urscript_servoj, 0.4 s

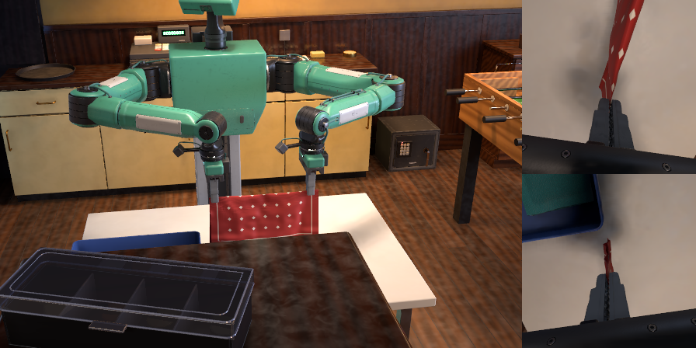R joints 97 24 -96 91 -84 86 -24, 610 -65 187, -1 0 -100, -100 -1 1, 3. L joints 92 42 -90 97 92 -91 -34, 612 208 187, 0 0 -100, -100 0 0, 2. Torso joints 638. Base. Camera 2127 -165 954, -90 14 -42, 16 99 -1
servoj([1.6875, 0.4253, -1.6801, 1.5930, -1.4612, 1.5057, -0.4184]) # right
rq_move(249) # right
servoj([1.6079, 0.7303, -1.5708, 1.6994, 1.6004, -1.5863, -0.5991]) # left
rq_move(249) # left
set_torso([0.638])
set_base([0.000, 0.000, 0.0000])

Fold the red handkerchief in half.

rq_move(244) # right
rq_move(244) # left
set_base([0.000, 0.000, -0.0003])
